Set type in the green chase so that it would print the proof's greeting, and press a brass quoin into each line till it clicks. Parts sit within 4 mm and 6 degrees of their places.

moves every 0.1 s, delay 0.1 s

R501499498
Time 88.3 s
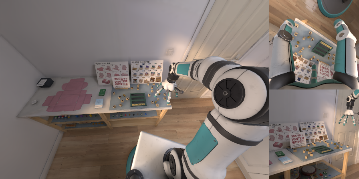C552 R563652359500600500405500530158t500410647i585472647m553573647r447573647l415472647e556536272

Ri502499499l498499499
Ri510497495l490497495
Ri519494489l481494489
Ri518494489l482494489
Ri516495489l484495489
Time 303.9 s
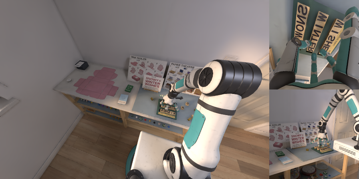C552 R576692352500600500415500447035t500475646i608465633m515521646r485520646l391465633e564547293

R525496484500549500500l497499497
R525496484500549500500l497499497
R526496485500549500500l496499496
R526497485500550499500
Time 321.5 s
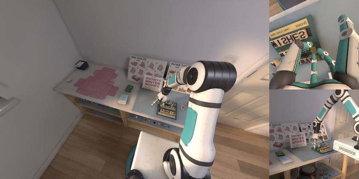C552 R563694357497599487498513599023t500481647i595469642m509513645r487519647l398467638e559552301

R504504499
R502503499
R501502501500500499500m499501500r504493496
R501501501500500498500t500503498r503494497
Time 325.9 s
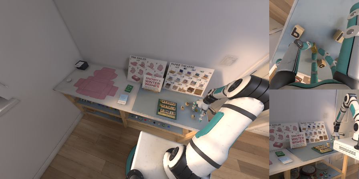C552 R648700345500600500416500555025t500480647i613463629m512516647r487518648l389464631e600564294

Rt500505498i499500501m499499499r503495497l499499499
Rt500509497i495502505m497497497r505493497l501500501
Ri494502505l505501504
Rt500506498i494502505m498498498l506502505
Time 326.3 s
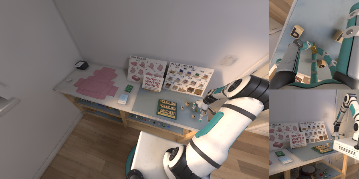C552 R648700345500600500416500555023t500480647i612463630m510513646r488518647l389464631e600564294

Rt500505498i495502505
Ri494502505l505502504
R498500500l505502503
Ri498501501m498499499l504501503
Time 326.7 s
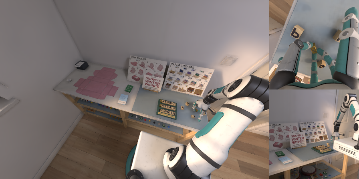C552 R648700345500600500416500555023t500480647i606466636m510513646r488518648l395466636e600564294

Rt500506497l503501502
Rt500507497i502499498r505493496l505501503
Ri502499498r505492496l504501503
R499497499i502499499l505502503
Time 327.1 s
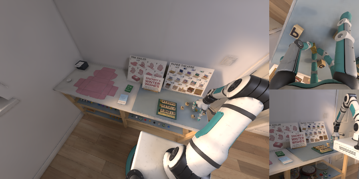C552 R648700346500600500416500555023t500480647i599468640m510513646r488518648l400467639e600564294

R499492499r505493496l504501502
R498484499500501500500t500506497m498500500r504493497l501501500
R494477499500502500500t500505498i503499497m499501500r503494497l500500499
R483475500500505500500i503499497l498499498
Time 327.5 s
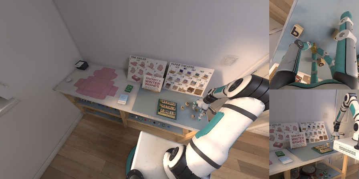C552 R647697345500600500417500555023t500480647i601467640m510513646r488518648l405469642e598562293

R467480500499510500500i502499498l497499498
R454487500498515500500i498501501m498499499r504493496
R445491500497518500500t500505497i496501503r505492496
R441493500497519501500t500506497i495502503l500500501
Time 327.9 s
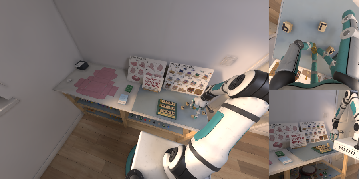C552 R635689346500600499425501566023t500481647i602467638m510514646r488518648l402468640e590554291

R440494500497519501500i496502503l502501501
R440496500497519501500i497501502
R440498500497519500500i498501501l503501501
R440500500497519500500
